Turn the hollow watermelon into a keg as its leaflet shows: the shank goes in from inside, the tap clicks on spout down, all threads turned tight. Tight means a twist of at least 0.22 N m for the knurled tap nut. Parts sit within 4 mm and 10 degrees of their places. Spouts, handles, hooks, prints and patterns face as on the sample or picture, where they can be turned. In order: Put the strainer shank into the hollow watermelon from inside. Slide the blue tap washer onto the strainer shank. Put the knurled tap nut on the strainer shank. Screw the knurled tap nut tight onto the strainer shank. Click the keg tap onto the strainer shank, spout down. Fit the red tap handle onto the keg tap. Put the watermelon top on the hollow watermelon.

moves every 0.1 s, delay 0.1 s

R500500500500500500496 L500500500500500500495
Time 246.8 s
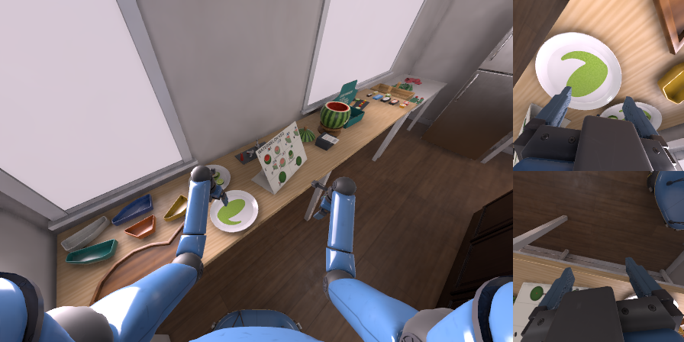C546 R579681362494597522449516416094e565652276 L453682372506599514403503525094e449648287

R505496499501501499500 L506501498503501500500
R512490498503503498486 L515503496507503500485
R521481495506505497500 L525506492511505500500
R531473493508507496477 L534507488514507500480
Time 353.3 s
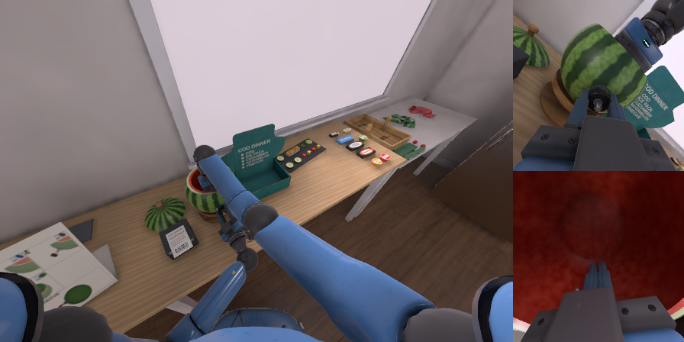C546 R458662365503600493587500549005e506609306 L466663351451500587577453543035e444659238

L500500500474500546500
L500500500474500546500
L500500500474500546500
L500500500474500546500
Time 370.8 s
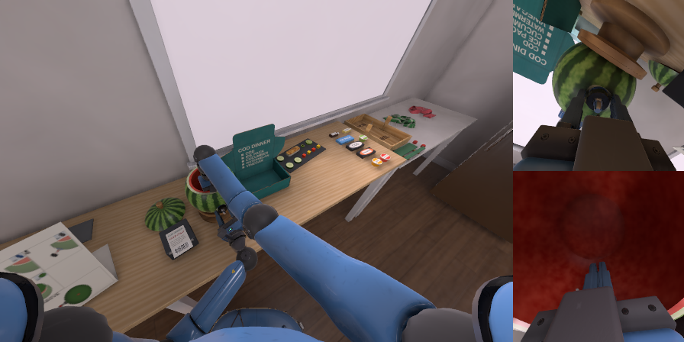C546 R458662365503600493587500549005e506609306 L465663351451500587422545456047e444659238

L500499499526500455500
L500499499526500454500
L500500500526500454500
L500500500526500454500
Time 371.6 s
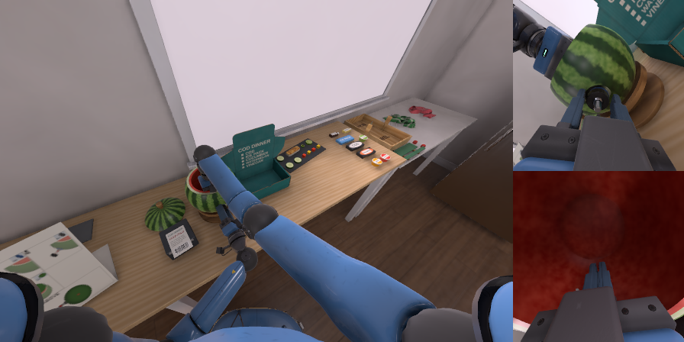C546 R458662365503600493587500549005e505609306 L465663351451500587543587524047e444659238

L500500500526500454500
L500500500526500454500
L500500500526500455500
L500500499526500455500
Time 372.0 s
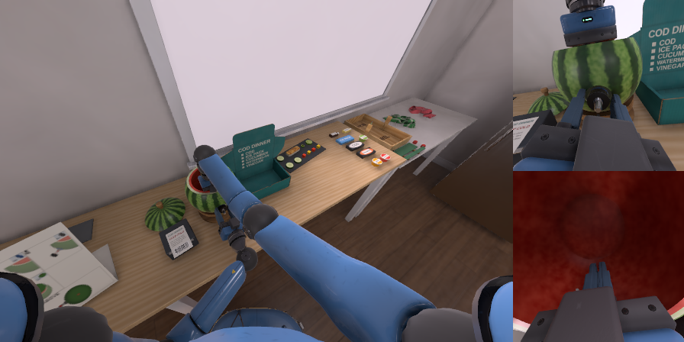C546 R458662365503600493587500549005e506609306 L465663351451500587585524548047e444659238

L500499499526500454500
L500499500526500454500
L500500500526500454500
L500500500526500455500
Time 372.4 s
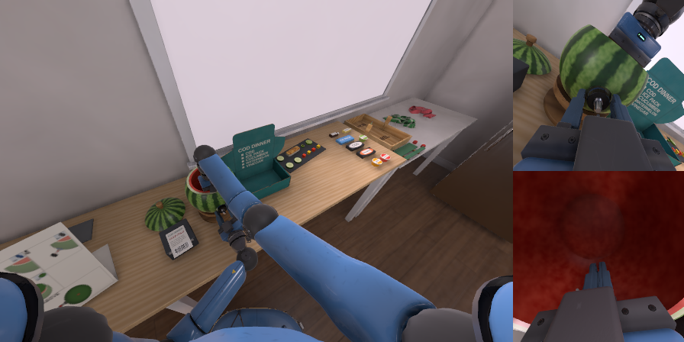C546 R458662365503600493587500549005e506609306 L465663351451500587573446542047e444659238

L501500500525500456482
L501500499522500461500
L500499499518500469500
L500499500510500483500
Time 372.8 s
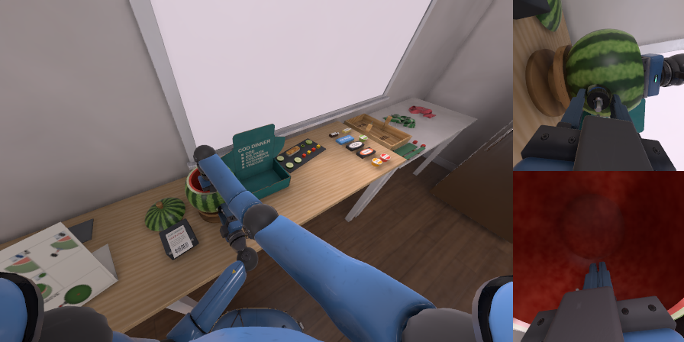C546 R458662365503600493587500549005e506609306 L466663351451500587530406517047e444659238

L500500500503500494500
hold
hold
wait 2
L500500500493500513500
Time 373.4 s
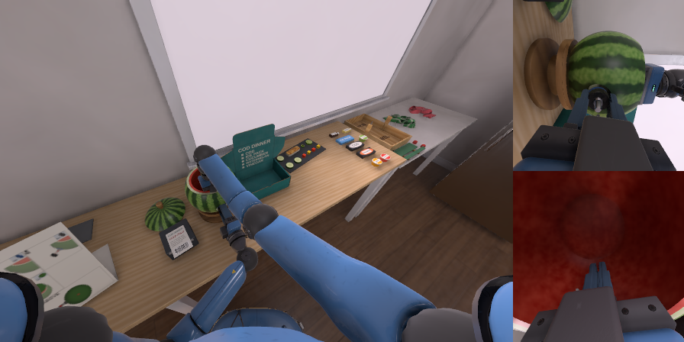C546 R458662365503600493587500549005e506609306 L466663351451500587514401508035e444659238

L500500500485500527500
L500500500479500538500
L500500500500500500500
hold
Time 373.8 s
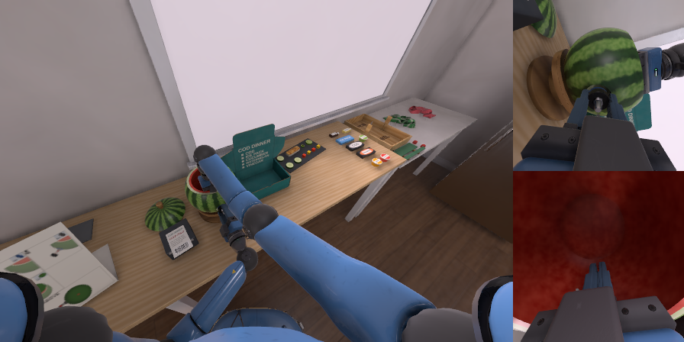C546 R458662365503600493587500549005e506609306 L466663351451500587546415526035e444659238

hold
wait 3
L500500500499500501500
L500500500498500504500
L500500500496500507500
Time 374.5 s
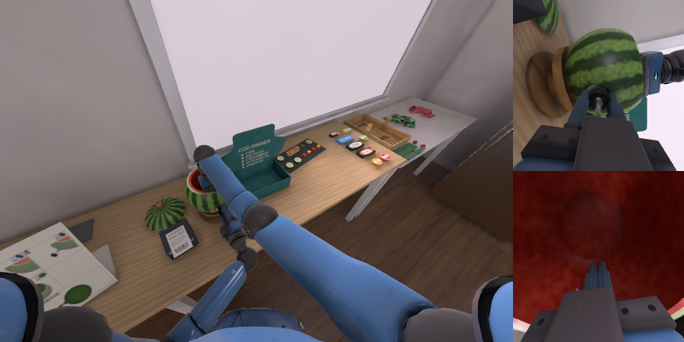C546 R458662365503600493587500549005e505609306 L466663351451500587534408519034e444659238

L500500500495500509500
hold
hold
hold
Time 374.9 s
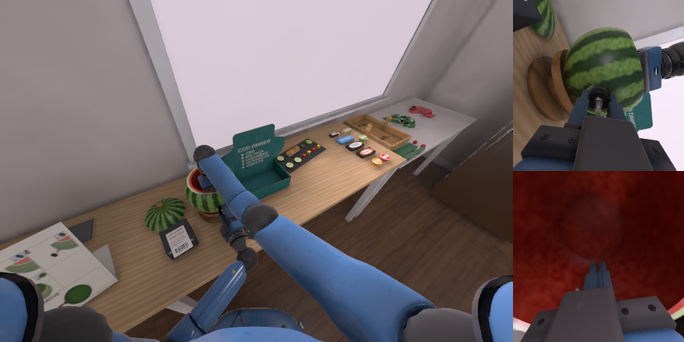C546 R458662365503600493587500549005e506609306 L466663351451500587540411523034e444659238

L500500500498500502514
hold
L500500500499500502500
hold
hold
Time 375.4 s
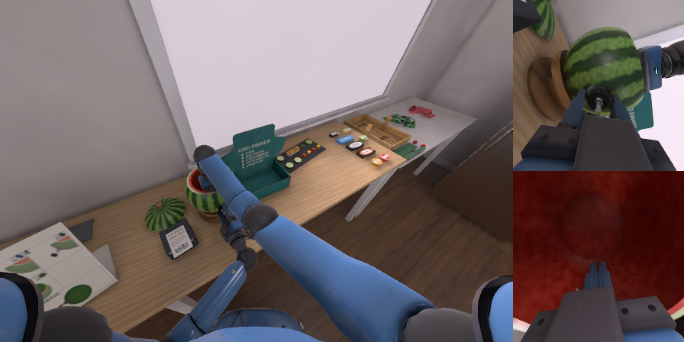C546 R458662365503600493587500549005e506609306 L466663351451500587541412523048e444659238

hold
R498497504
R493494511
R489484517502500501500
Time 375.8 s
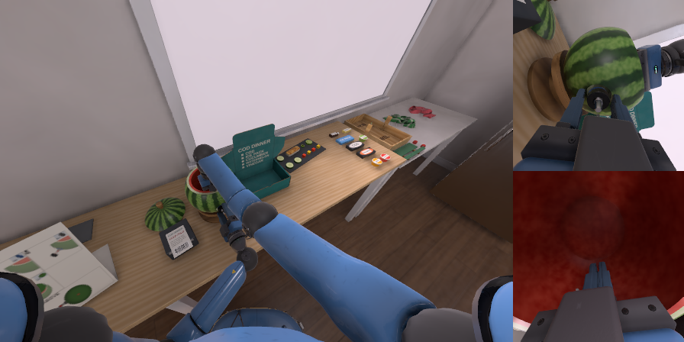C546 R457661366503600493587500549005e505607307 L465663351451500587542412524048e444659238

R487471521507500503500
R488464521511500506500
R490462516513499508500
R494461510514500509500
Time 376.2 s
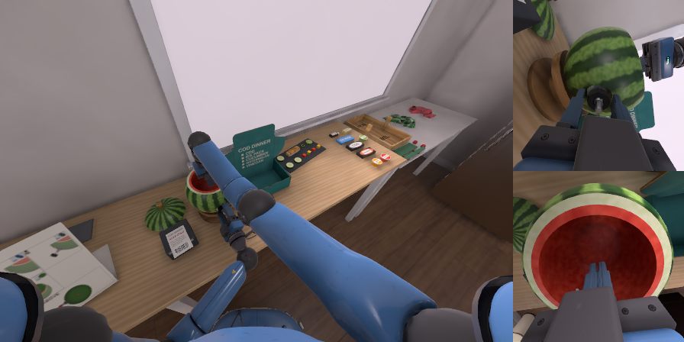C546 R452648375497600505587500549005e503597310 L466663351451500587542412524048e444659238

R497460505514500508500
R499466501512500506504 L502499495
R499478497507500504500 L507499487
R499484492505500503511 L508496479501500501500
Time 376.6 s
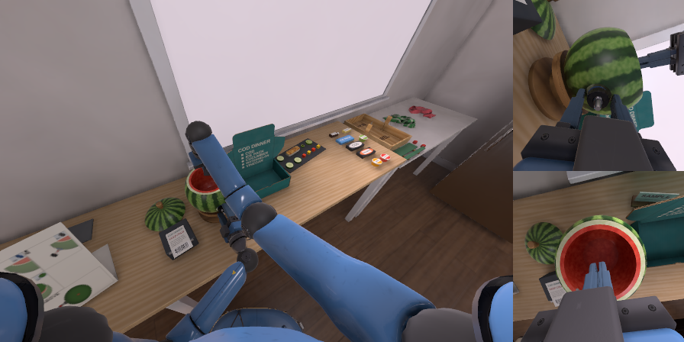C546 R450632377486596524587500549005e504607306 L466663349451500587542412524048e444659238

R499479487507500503500 L505487473504501503500
R502473482509500504515 L497475476508501506497
R506469480511500507500 L485462487511500508500
R509472482510500507503 L480459497512499507500
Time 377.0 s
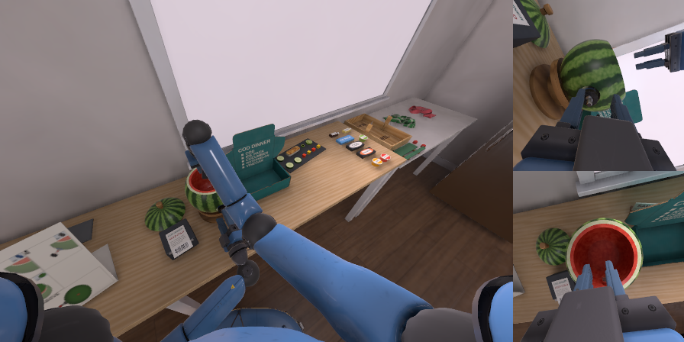C546 R451622371480591535587500550026e505614302 L467655339452490587548414516048e438658233

R508482488507501505500 L485467502509498505500
R508486492505501504509 L491475505507498504500
R512482489507501506500 L494481507506498502500
R518475485510501508506 L494478510506497501500
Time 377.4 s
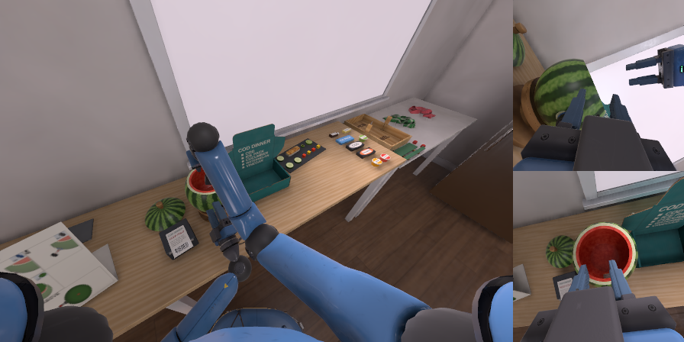C546 R455613365473585546587502549038e507621298 L460641341451475584554416506045e437658230

R523468481512501510500 L494467515509496500500
R526464479512501512500 L494459521511495499500
R526464480512500512500 L497458527511494498500
R524464483513499512500 L500460532510494496500
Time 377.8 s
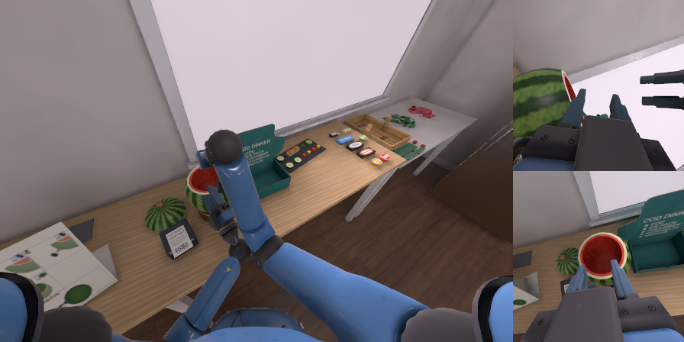C546 R464601358462571559587506548044e511629294 L458628347447466577553415499045e444659237

R520464484513499512500 L501462534509495493500
R516466485512498511500 L503463535508496492500
R510473489510498508500 L505465535507497491500
R505478491507498506500 L506466536506498489500
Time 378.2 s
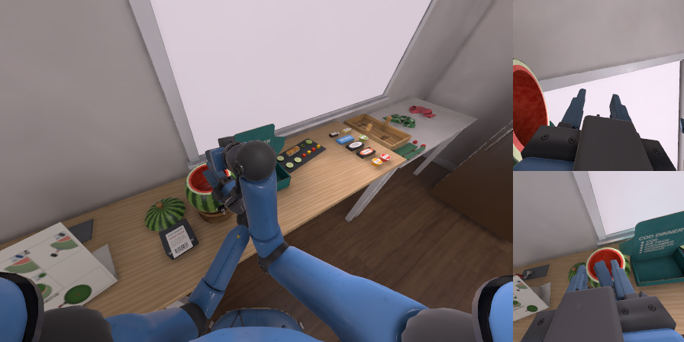C546 R473584349449549571584512552044e515632292 L458609364436461566544411490045e456658257

R503479491506498506500 L506466537505498488500
R502478492507498506500 L507468537504498487500
R500477492507497506500 L508469535503499486500
R499481493506497505500 L508473530502500487500
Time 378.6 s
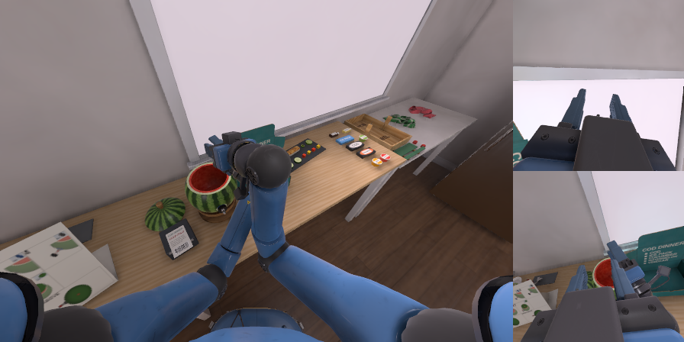C546 R475574345443536574581514556044e516632293 L461594380427469561527405484045e468649279

R499490496 L506481521500501491500
R499497498 L504486514500501493500
L503486513500501493500
L503486514500500493500
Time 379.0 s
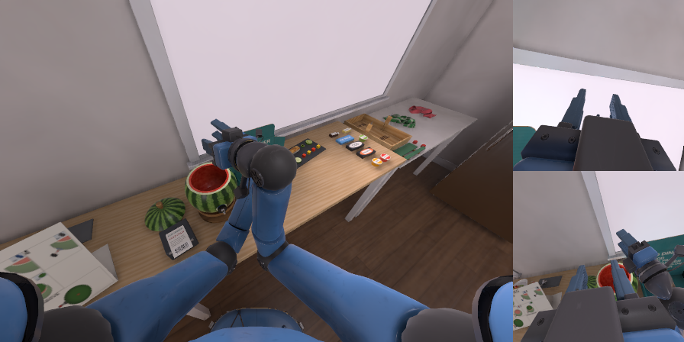C546 R474570344440531574580515559044e515631294 L464586390423479561513402483045e475640293

L504486515500500492500
L504488512500501493500
L502493506
hold
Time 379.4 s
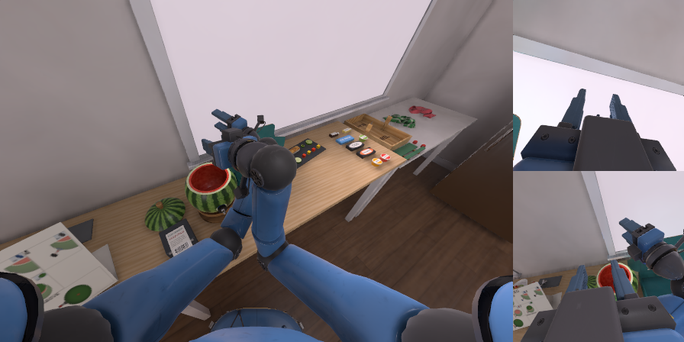C546 R474570344440531574580515559044e515631293 L465580395422487561502402483045e479632300

hold
hold
L500500499
hold
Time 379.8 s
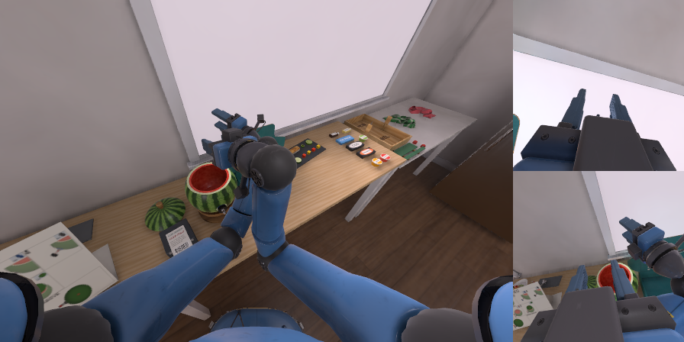C546 R474570344440531574580515559044e515631294 L465580395422487561502402483045e480632301

L501500499
L501500499
hold
hold
hold
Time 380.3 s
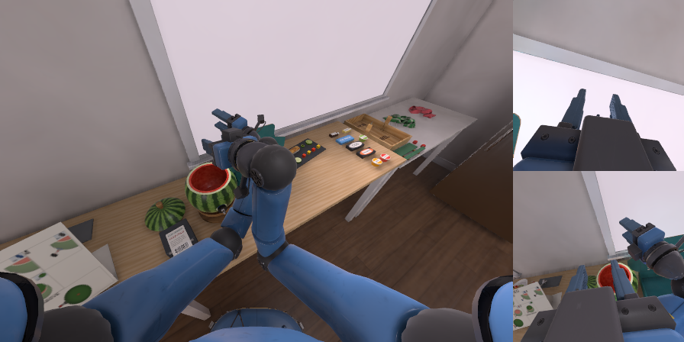C546 R474570344440531574580515559044e515631294 L465580395422487561502402483045e479632300

L500500500 B498502499
B496504498
B494506497
B492507496
B490509494
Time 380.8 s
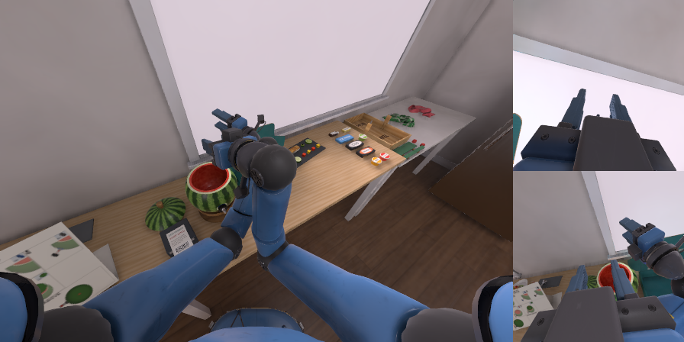C546 R474570344440531574580515559044e514631293 L465581395422487561503402483045e479632300

B488511493
B487513493
B485515492
B483517490
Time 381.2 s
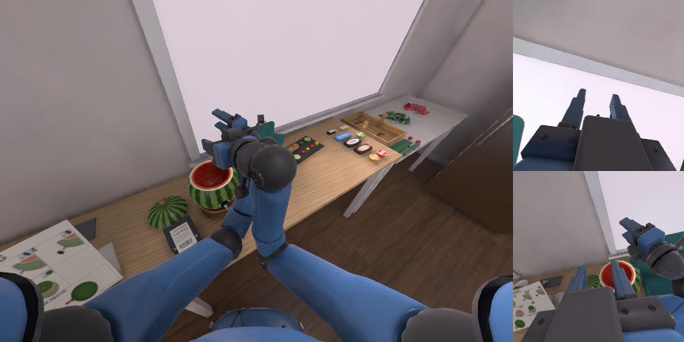C546 R474570344440531574580515559044e514631293 L465581395422487561503402483045e479632300

B481519489
B479521489
B477522488
B476524486
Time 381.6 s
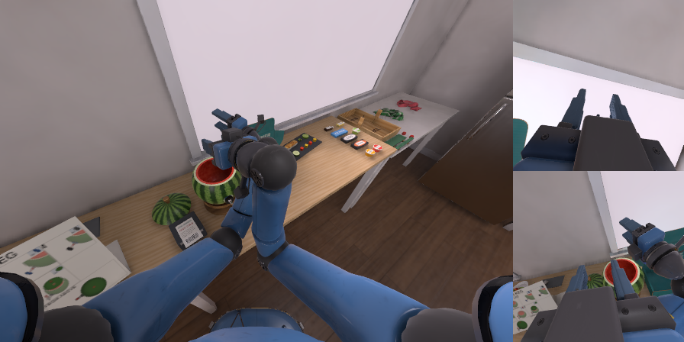C546 R474570344440531574580515559044e515631293 L465581395422487561503402483045e479632300

B474526485
B473527485
B471528484
B470530483
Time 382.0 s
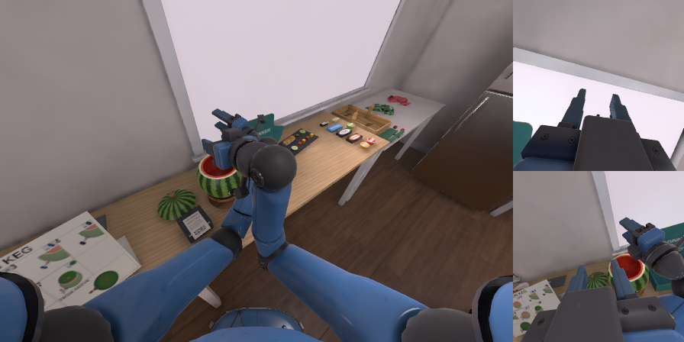C546 R474570344440531574580515559044e515631293 L465581395422487561503402483045e479632300

B469531482
B468532482
B466534481
B464535480
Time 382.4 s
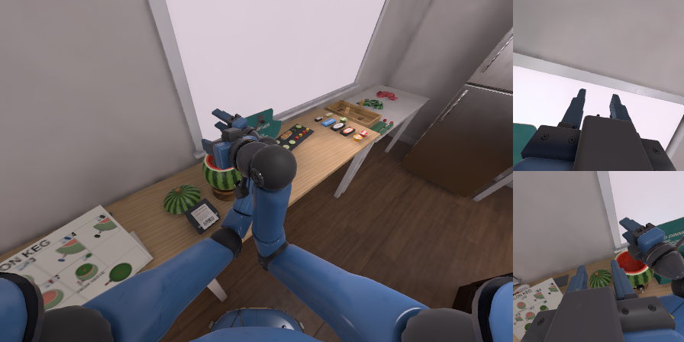C546 R474570344440531574580515559044e515631294 L465580395422487561503402483045e479632300

B463536480
B463537480
B462538479
B461539478
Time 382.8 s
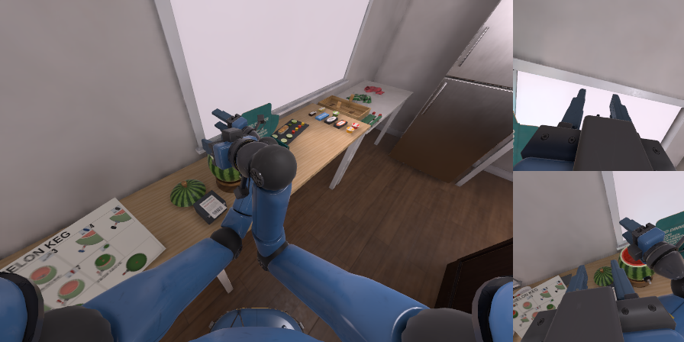C546 R474570344440531574580515559044e515631294 L465580395422487561503402483045e479632300

B460540477
B460540477
B460541477
B459541477
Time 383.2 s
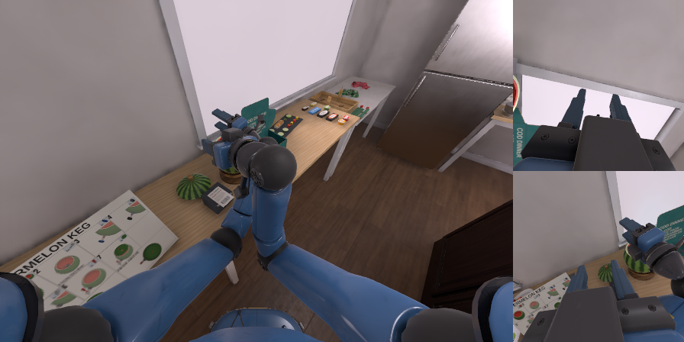C546 R474570344440531574580515559044e515631294 L465581395422487561503402483045e479632300

B459542477
B458542477
B458542476
B458542476
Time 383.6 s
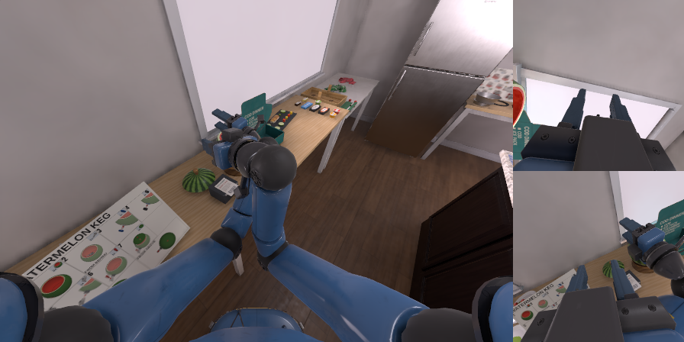C546 R474570344440531574580515559044e515631294 L465580395422487561503402483045e479632300

B458542477
B458542477
B458542476
B459542476
